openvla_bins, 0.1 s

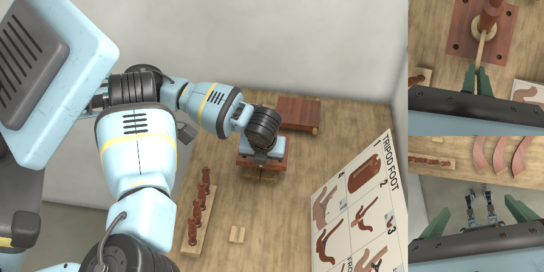R -110 94 912, 1 76 64, 16 64 -76, 110. L 153 66 1330, 9 42 90, 98 12 -15, 7. Base. Camera 1018, 0 -77 -64

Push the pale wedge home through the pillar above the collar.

128 128 128 128 128 128 255 128 126 130 128 128 128 0 128 128 128
